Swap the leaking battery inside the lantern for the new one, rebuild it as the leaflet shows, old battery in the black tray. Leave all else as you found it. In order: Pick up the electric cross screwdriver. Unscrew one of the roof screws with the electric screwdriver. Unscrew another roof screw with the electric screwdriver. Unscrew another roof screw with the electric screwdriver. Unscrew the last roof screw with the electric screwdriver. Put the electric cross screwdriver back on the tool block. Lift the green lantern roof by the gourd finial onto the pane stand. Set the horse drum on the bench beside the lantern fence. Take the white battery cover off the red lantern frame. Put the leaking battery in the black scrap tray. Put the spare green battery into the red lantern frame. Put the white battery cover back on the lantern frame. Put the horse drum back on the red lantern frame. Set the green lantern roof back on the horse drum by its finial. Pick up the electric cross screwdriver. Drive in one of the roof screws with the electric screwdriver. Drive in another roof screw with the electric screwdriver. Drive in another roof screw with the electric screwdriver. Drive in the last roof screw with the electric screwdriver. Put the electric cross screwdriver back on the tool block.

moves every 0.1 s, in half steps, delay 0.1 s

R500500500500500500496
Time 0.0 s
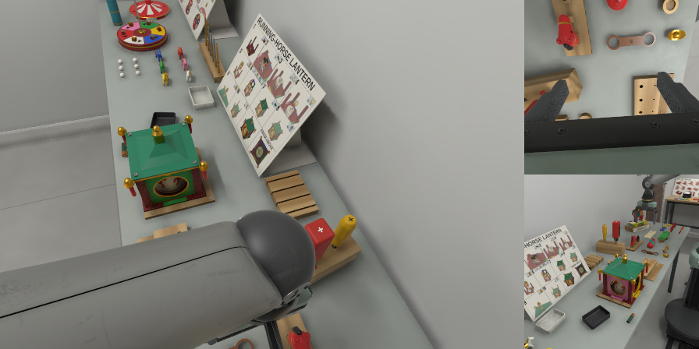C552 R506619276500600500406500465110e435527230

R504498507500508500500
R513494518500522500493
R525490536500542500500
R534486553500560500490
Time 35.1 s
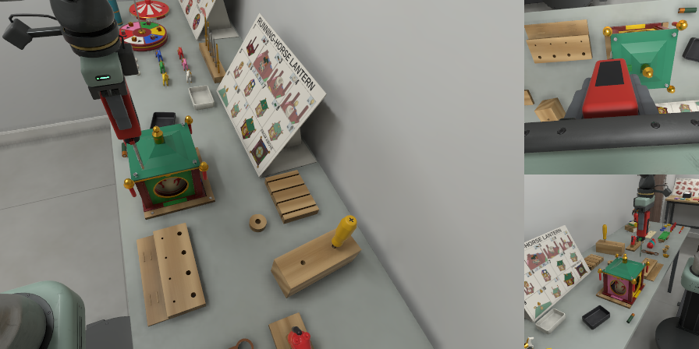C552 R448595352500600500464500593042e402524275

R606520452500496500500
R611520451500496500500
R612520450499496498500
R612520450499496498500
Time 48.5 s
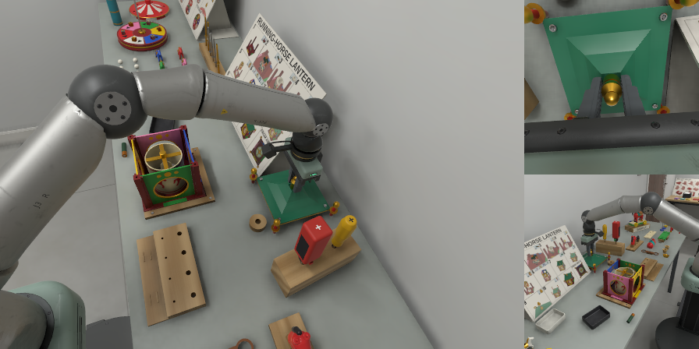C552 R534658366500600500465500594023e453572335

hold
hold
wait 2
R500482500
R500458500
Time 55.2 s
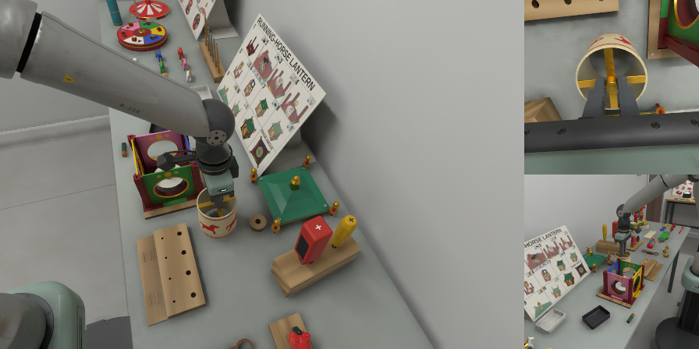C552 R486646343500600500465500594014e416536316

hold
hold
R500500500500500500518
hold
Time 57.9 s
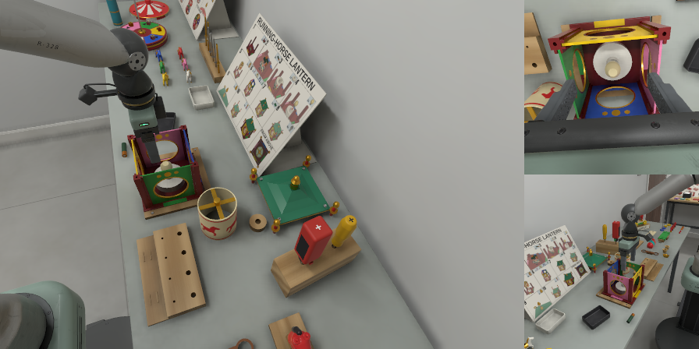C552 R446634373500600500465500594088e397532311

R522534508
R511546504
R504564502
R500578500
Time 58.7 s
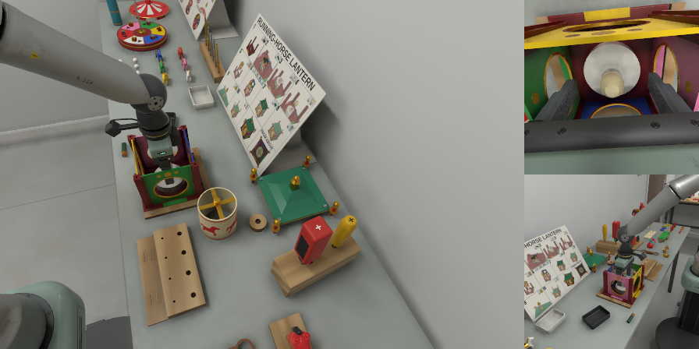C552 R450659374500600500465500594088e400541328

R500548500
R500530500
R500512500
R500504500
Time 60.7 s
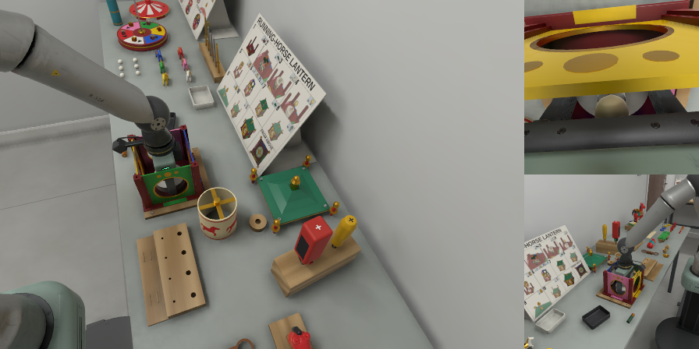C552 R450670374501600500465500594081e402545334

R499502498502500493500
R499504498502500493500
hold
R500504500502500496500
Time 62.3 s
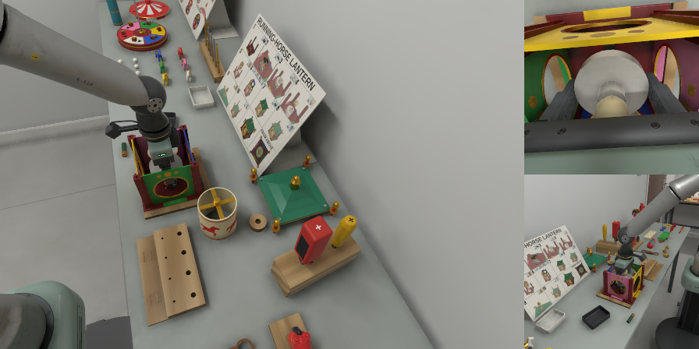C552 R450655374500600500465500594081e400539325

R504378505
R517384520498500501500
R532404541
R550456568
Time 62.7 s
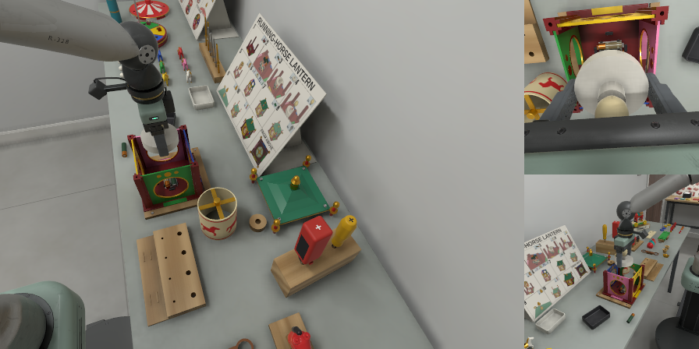C552 R452629376500600500465500594081e398533313

R564510588
R570546598
R569558594
R565570589
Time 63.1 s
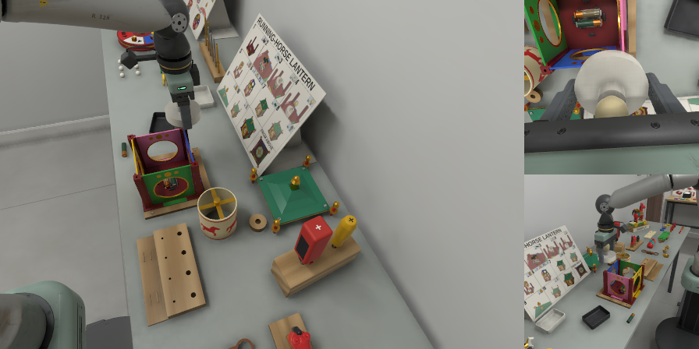C552 R464627393500600499465501594081e404543331

R561582582
R549598564
R534612547
R519614529
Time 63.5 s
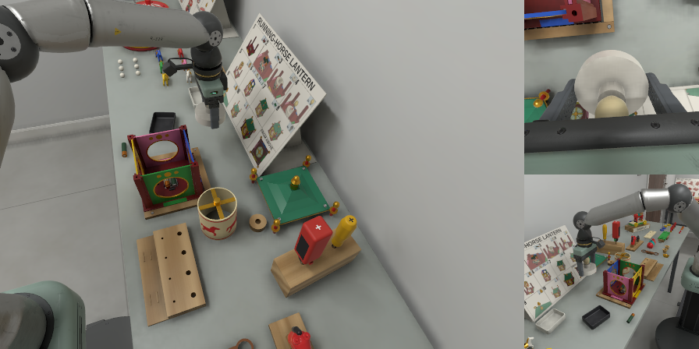C552 R477644410500600499465501594081e416562348

R510608512e510552531
R503580503
R501554502
R500538500
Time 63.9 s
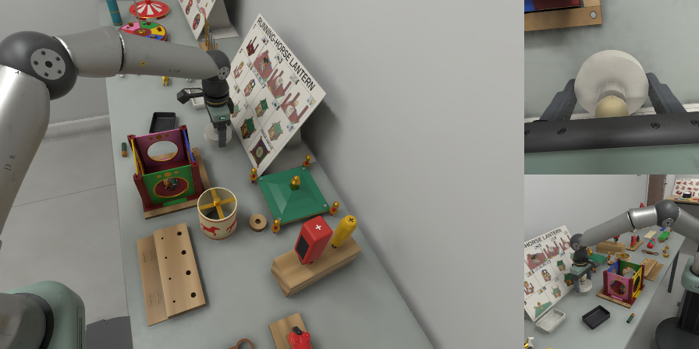C552 R479666414500600499465500594081e420574355

R500536500
R500522500
hold
hold
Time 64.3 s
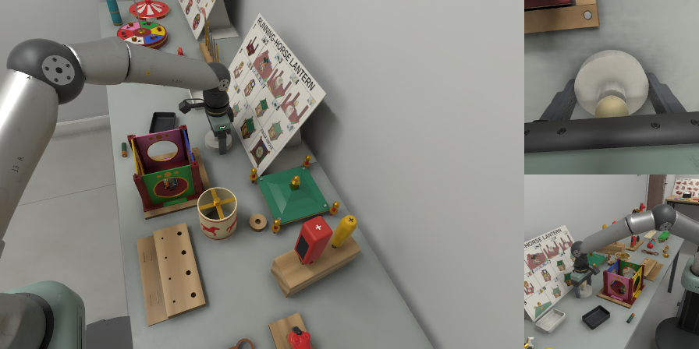C552 R480673414500600500465500594081e421577356

hold
R500502500500500500513
hold
hold
hold
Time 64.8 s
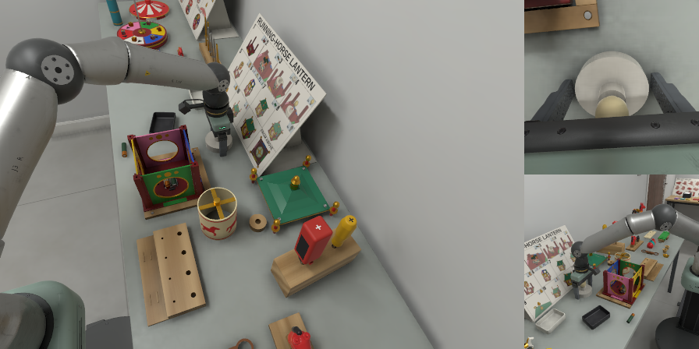C552 R480673414500600500465500594094e421577356

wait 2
R500480500
R500458500
R500430500
R499410498
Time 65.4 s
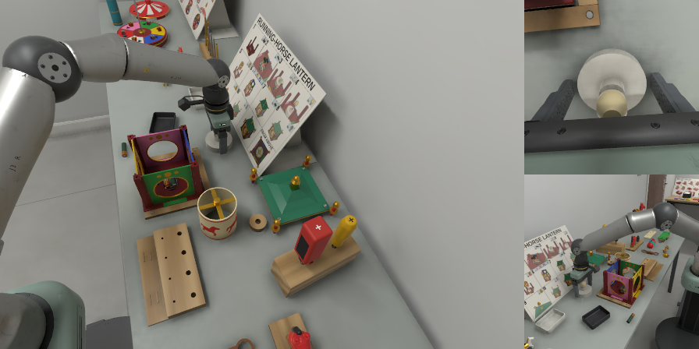C552 R480668414500600500465500594094e420574355

R492396491
R483394480
R466406460
R450426438498500501497
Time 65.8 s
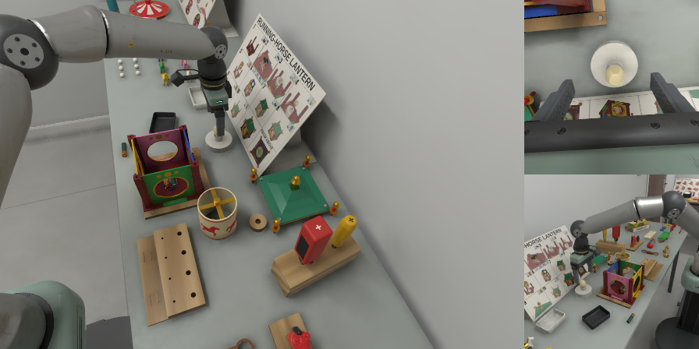C552 R478647412500600500465500594094e417564349

R436454421
R430478410e438426429
R425490409
R427494410
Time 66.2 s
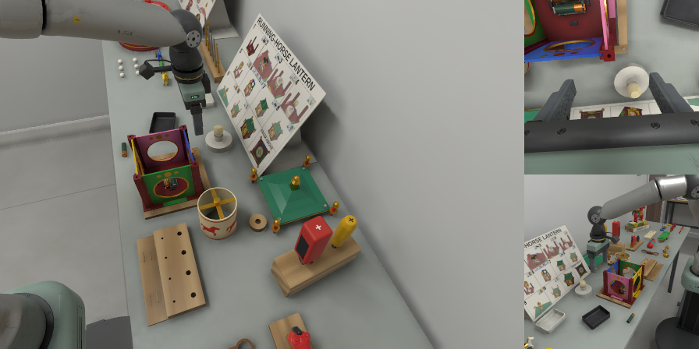C552 R465636396500600500465500594091e405546335

R432496416
R440496425
R456498445
R472500464
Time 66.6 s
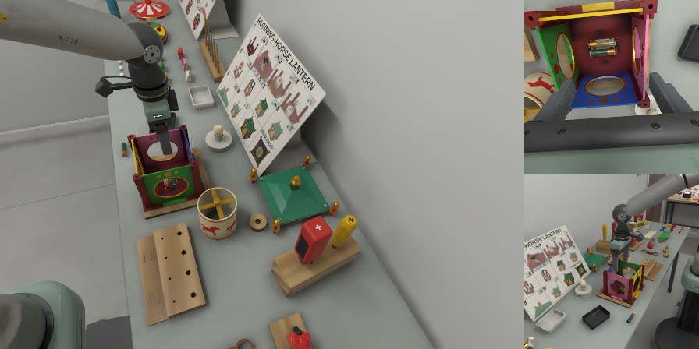C552 R450634378500600500465500594091e397534317

R486500483
hold
hold
R504514502500500500472
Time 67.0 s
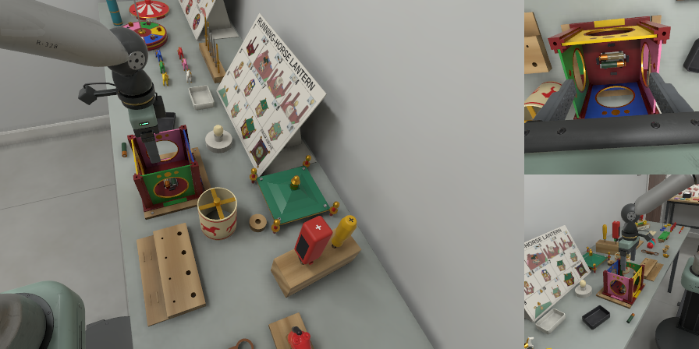C552 R446634373500600500465500594091e396532311

R508532504500500500467
R508554504
R504570502
R501580502
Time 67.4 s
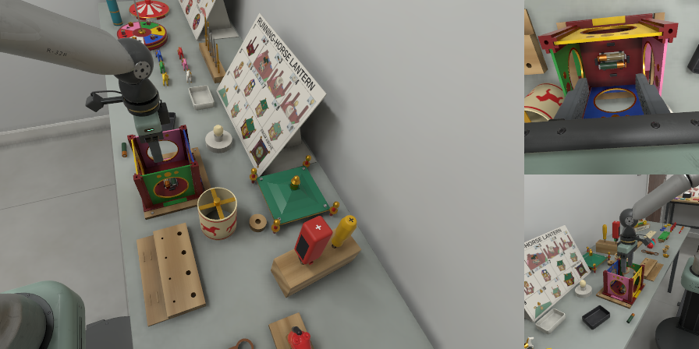C552 R447641373500600499465500594058e397534316

R500584500
R500578500
R500570500
R500552500
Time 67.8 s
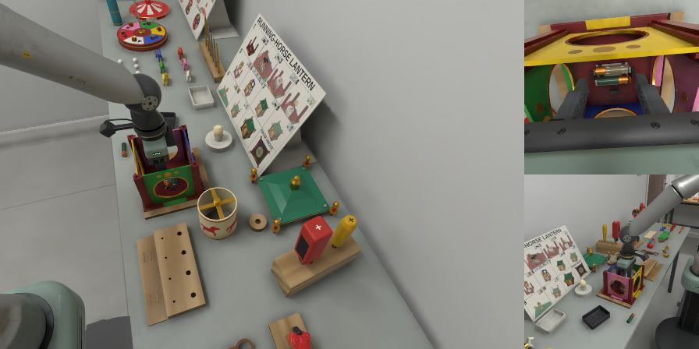C552 R448658373500600499465501594058e399540327

R500534500
R500516500
hold
hold
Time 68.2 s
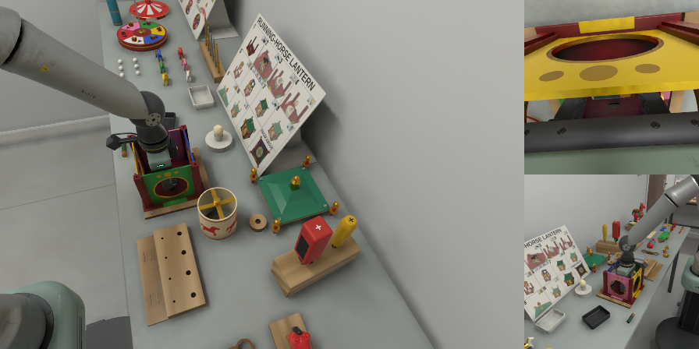C552 R448667373500600499465500594058e400543332

R500500500500500500480
hold
hold
hold
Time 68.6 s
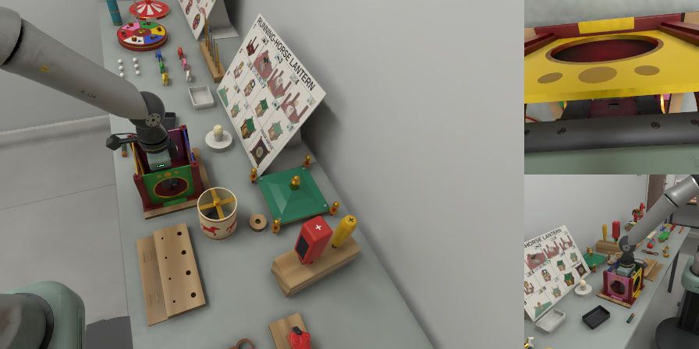C552 R448667373500600500465500594047e400543332

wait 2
R500480500
R500458500
R499430498
R500408500
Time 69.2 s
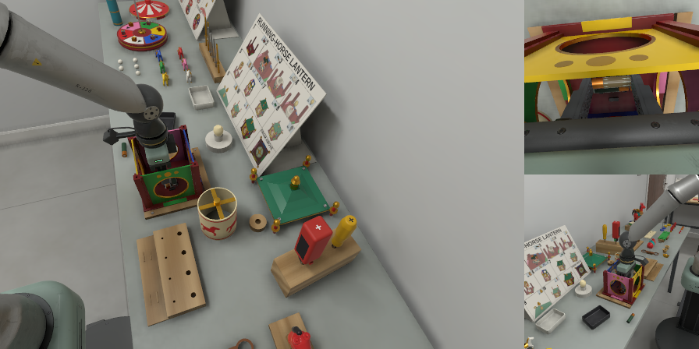C552 R447661373500600500465500594047e399541329

R500392500
R501386502500500500500
R500382503
R498388513500502500500
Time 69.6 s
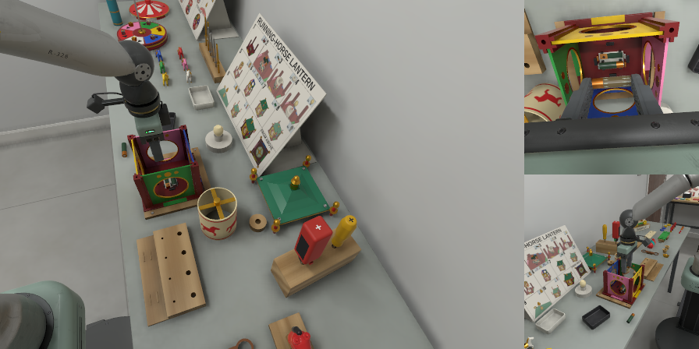C552 R447636374500600500465500594047e397533315

R489424546500508500500
R482468581498512501500
R478520597498514501500e480542588
R478554597500514500500
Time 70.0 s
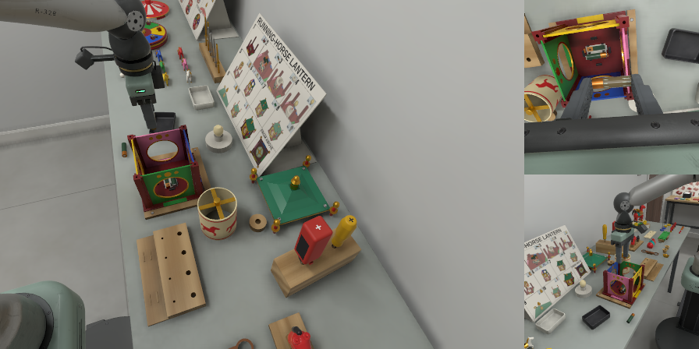C552 R445623386500600500471500596047e396533314

R478570597502514499500
R479574596502516499500
R478574595503516500500
R479572593503514500500
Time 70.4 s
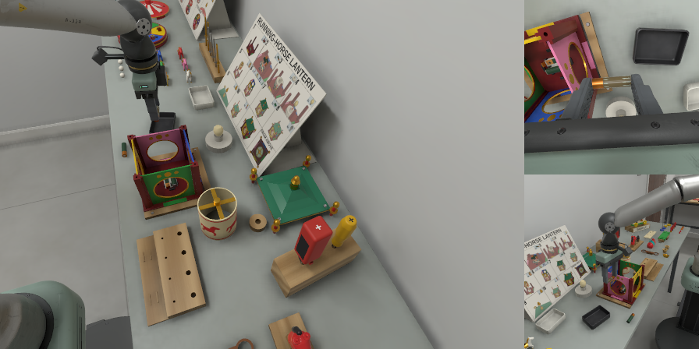C552 R440638407500600499482501598047e392546335

R483566585503512500500
R484560577500510500500
R488546557500508500500
R493532538503506500500
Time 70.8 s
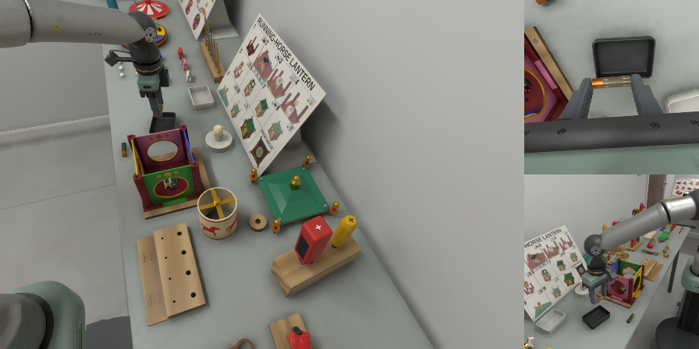C552 R436651424500600499491501600047e393561350

R494514518503504500500
hold
hold
hold
R500516500
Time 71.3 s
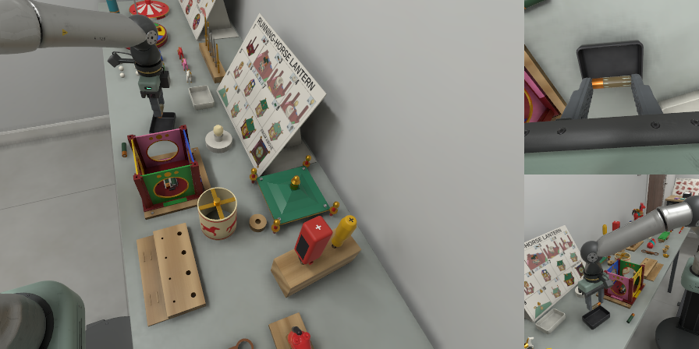C552 R435654428500600500493500600047e393566353

R500534500
R500550500
R500556500
R502550499
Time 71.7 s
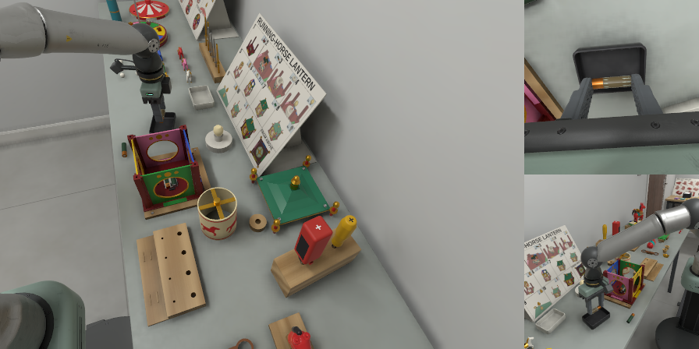C552 R435661428500600500493500600047e393568355

R502536499
R500516500
R498506501
hold
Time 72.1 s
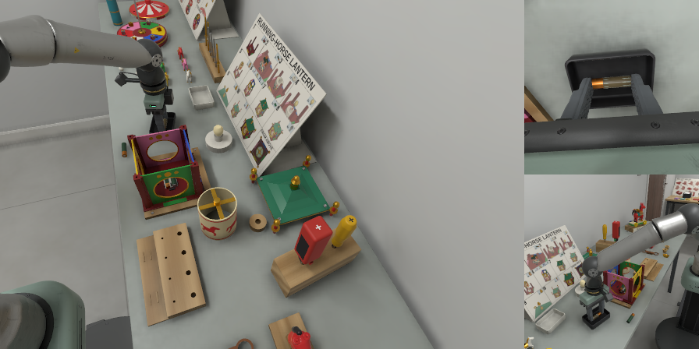C552 R435669428500600500493500600047e393572357

hold
hold
R500500500500500500511
hold
hold
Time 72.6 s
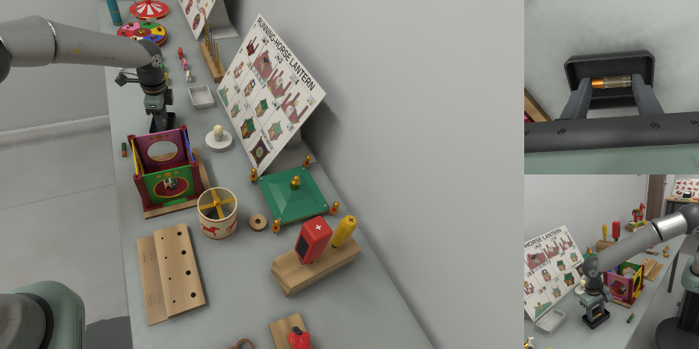C552 R435669428500600500493500600059e393572357

hold
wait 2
R499478498
R496456495
R482436479500496500500
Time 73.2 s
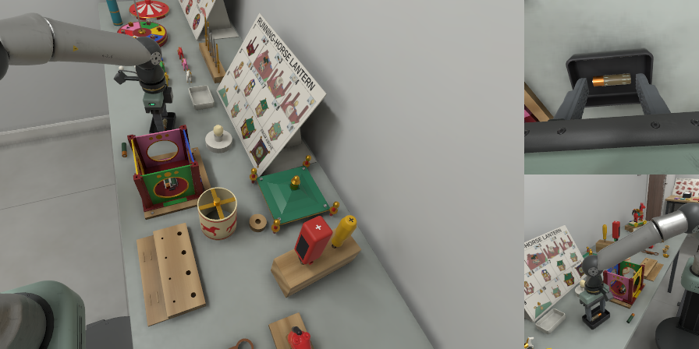C552 R435666428500600500493500600058e393571357

R466430460500490500503
R446444436500484500500
R429470419500480500500e452428431
R426486416500478500500
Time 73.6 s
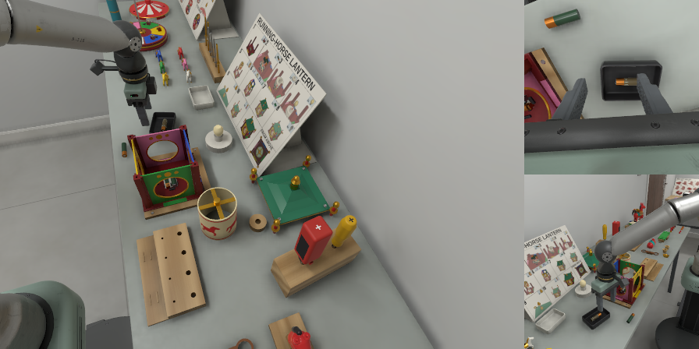C552 R426653417500600501484499599061e388558347

R434492425497480500500
R452496443497486500500
R468498465500492500500
R485500482500496500500
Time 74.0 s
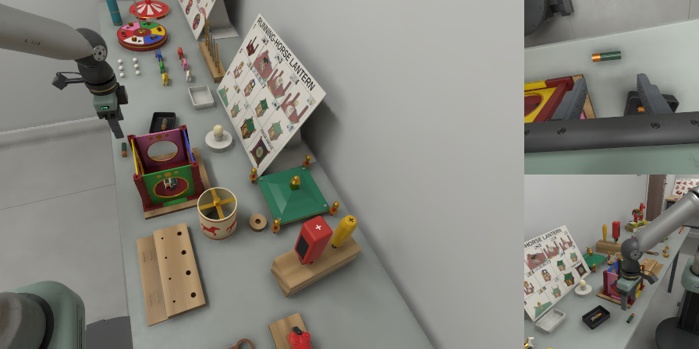C552 R413652402500600500472500596061e381546333

hold
hold
R500500500
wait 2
R500520500
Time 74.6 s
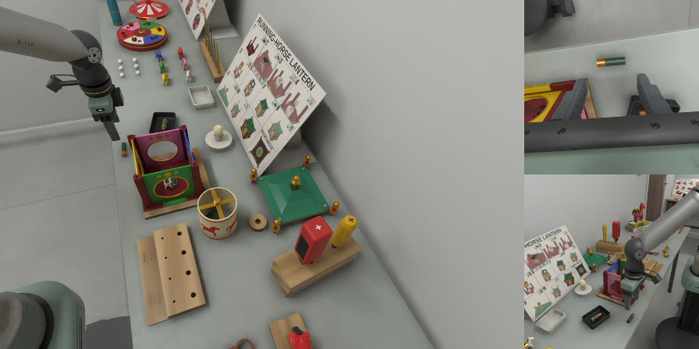C552 R412652401500600500471500596061e380545331

R499542498
R499562498
R500572500500498500500
R502564499
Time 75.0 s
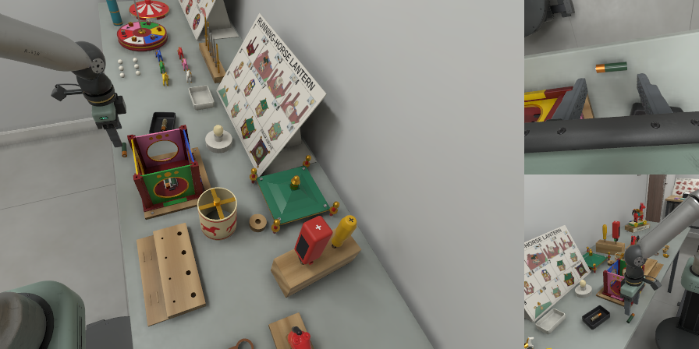C552 R411660401500600500471500596061e380548335

R500544500
R500522500
hold
hold
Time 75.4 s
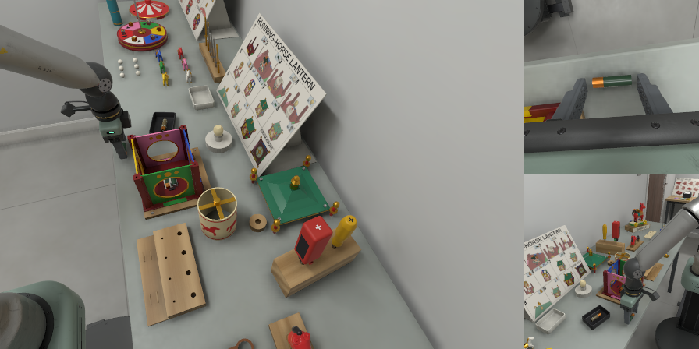C552 R412670401500600500470500595061e380552340

R500500500500500500477
R500500500
hold
hold
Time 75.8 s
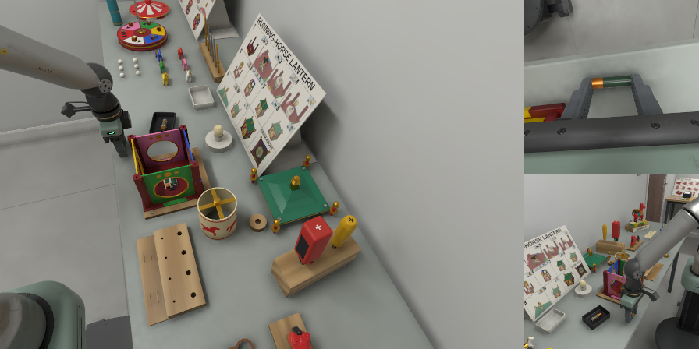C552 R412670401500600500470500595047e380552340

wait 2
R500480500
R500458500
R500430500
R502410499
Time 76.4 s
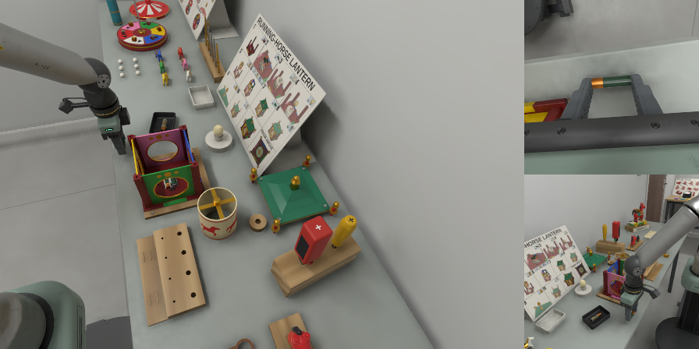C552 R411666401500600500470500595047e380550337

R505396496
R514390491
R532400473
R555418454498498501500
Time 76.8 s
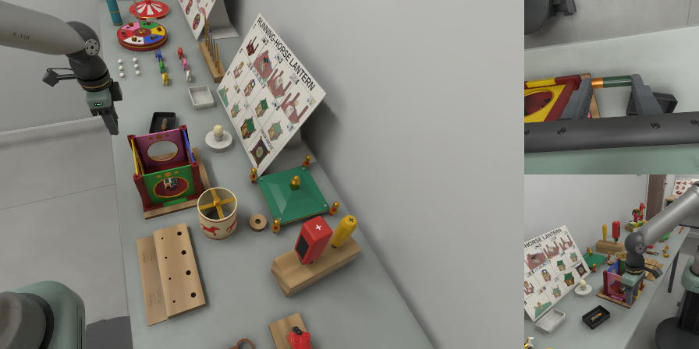C552 R413644400500600500470500595047e381541327

R576450438498496501500
R585476431500496500500
R586492428500496500500e528482466
R583498430
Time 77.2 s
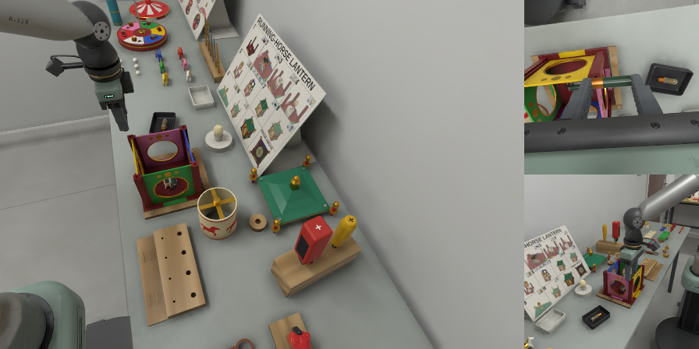C552 R428631387500600500467499595047e389534315

R570500443499498498500
R553502458
R532510473499498498500
R518516485
